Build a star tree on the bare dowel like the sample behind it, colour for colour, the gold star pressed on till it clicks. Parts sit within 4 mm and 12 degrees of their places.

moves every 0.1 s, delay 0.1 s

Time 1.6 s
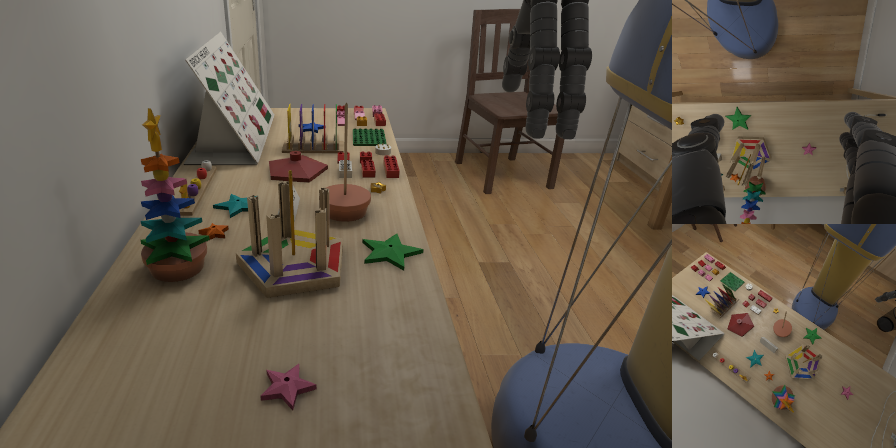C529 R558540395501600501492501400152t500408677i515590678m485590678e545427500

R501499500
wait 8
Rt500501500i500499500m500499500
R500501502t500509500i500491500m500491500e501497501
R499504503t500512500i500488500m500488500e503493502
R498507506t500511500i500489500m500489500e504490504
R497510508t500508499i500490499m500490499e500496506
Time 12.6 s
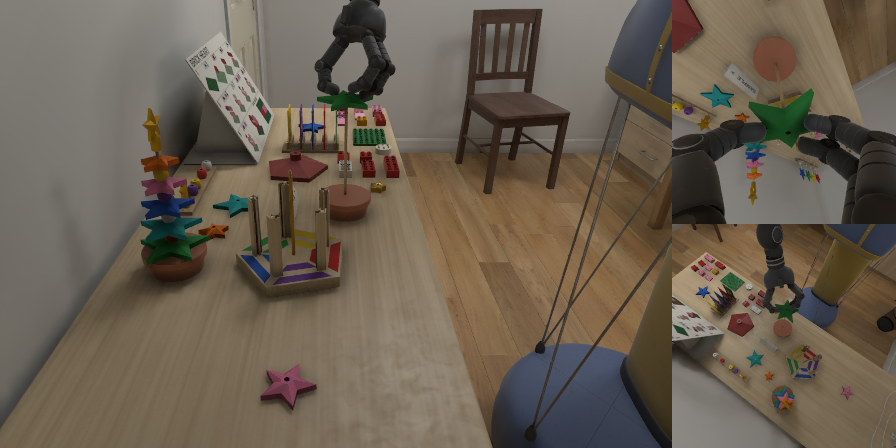C529 R507568490482588456576484437040t500467659i515532661m485528659e563443618

R501522500
R501525500e493517498
R501527499e493517499
R501527499i500494498m500499500e493520499
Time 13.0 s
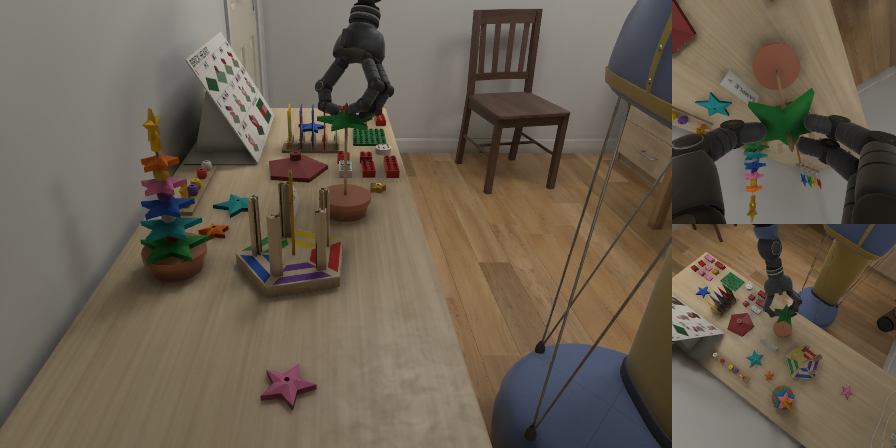C529 R507579490482588455576484437040t500468659i515533661m485528659e559450617

R501527500e493521499
R501527500e495530504
R500527499e497540509
R500528500e497534506
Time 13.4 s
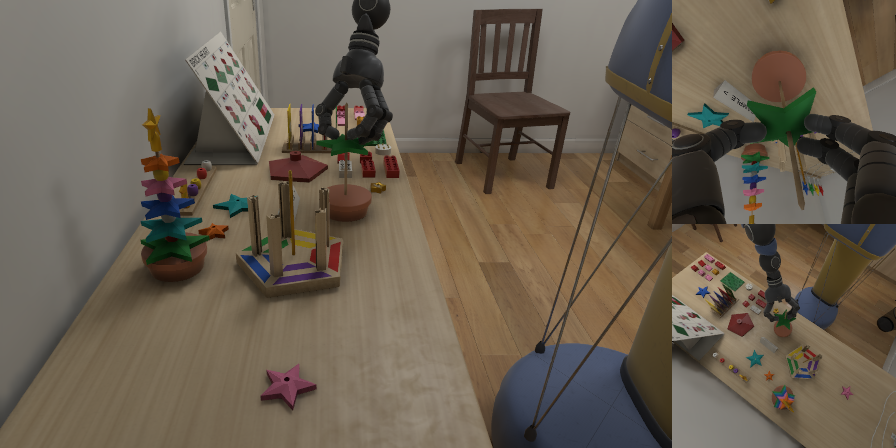C529 R507592490482588455576484437039t500468659i515533661m485527659e557462618

R500527500500501500500e496523501
R501527500e496520499
R501527500e496520498
R500526500
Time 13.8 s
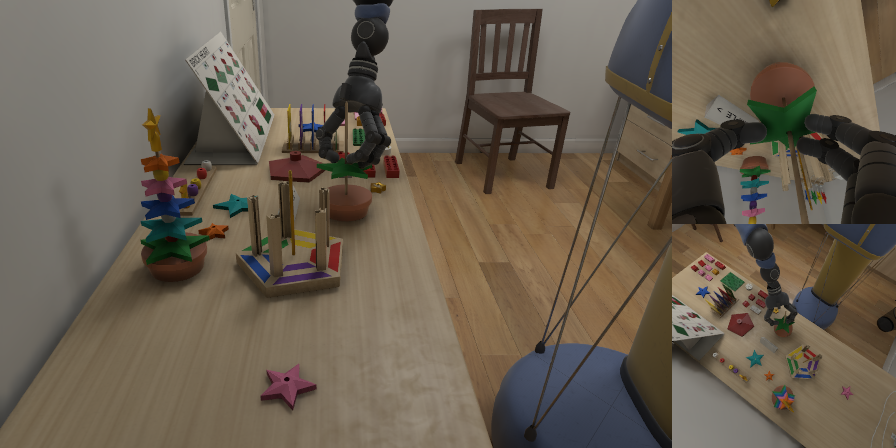C529 R507604490482588455575483436040t500468659i515534661m485527659e554471616

R500523500
R500519501
R501514500
R501509500
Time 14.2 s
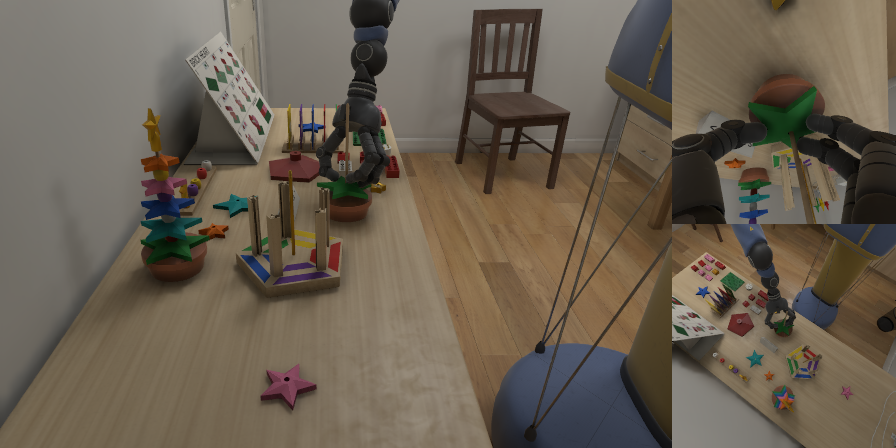C529 R507613490482588455575483436040t500468659i515535661m485527659e553478616

hold
R500500500
hold
hold
hold
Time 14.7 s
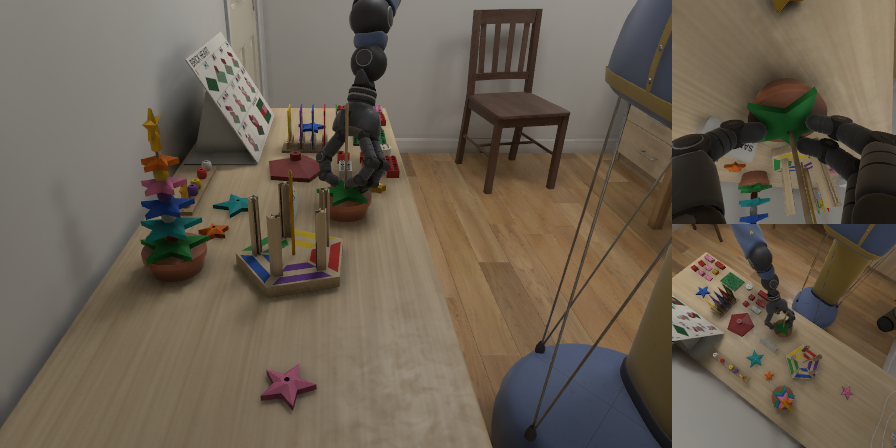C529 R507614490482588455575483436041t500467659i515535661m485527659e553479616

R501499499t500501500i500495499
Rt500501500i500499500
Rt500499500i500502503m500502500
Rt500497500i500503505m500503500
Rt500496500i500502505m500505500
Ri500503505
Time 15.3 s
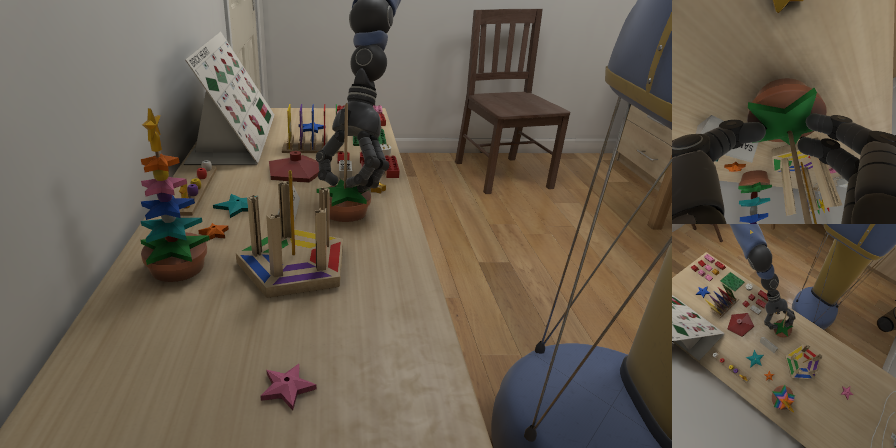C529 R507614490482588455575483436045t500465659i515536664m485529659e553479616

Ri500504505m500502500
Ri500504504
Ri500502503
hold
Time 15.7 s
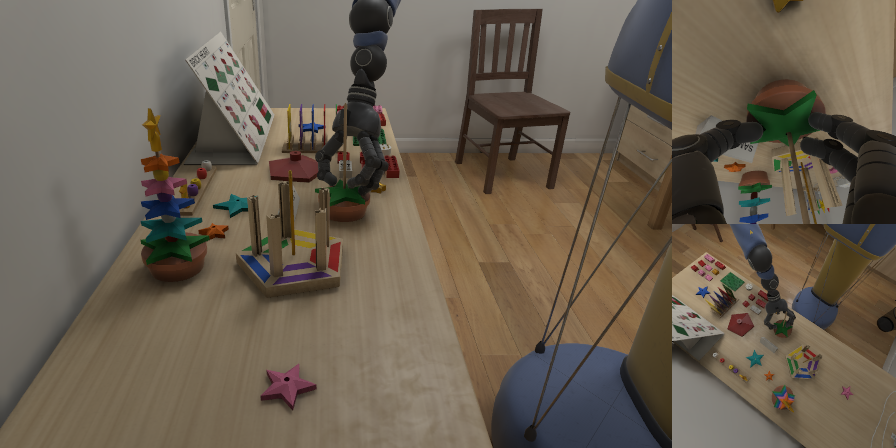C529 R507614490482588455575483436050t500463659i515540669m485531659e553479616

hold
Ri500502501
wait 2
R502493499i500502500e501495501
R503486500e502490502
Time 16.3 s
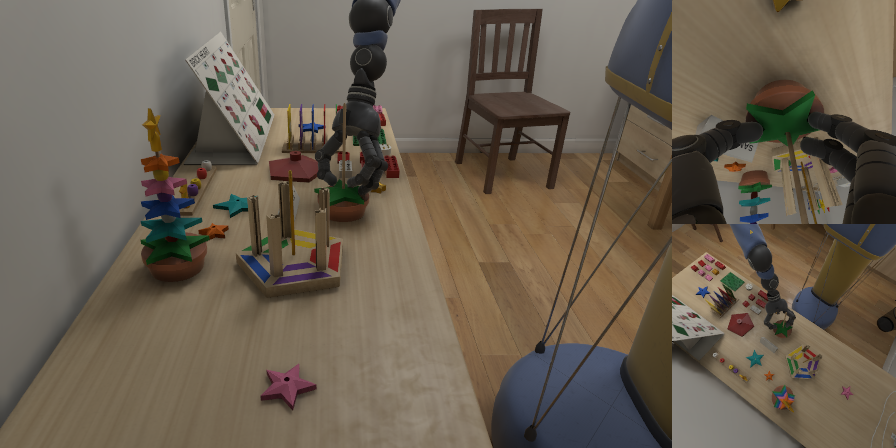C529 R507614490482588455575483436050t500463659i515540670m485531659e553478616

R507483505500501501500t500499502i500499497m500503503
R513482512500503500500i500496494m500504503
R515482522500507500500i500495493
R513480529500512500500t500504498m500495499e524489527
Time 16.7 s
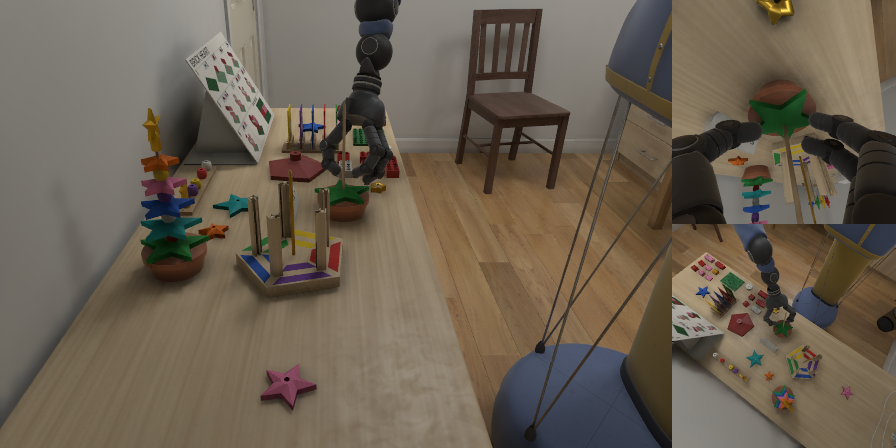C529 R511607494480588456573483433051t500462661i515538666m485534662e559473623

R504483531500516499500t500512498i500490496m500490499
R494487528500518499500i500489497
R484491523500518499500t500498501i500500499m500499499
R479495520501518499500t500503498i500495498m500495498
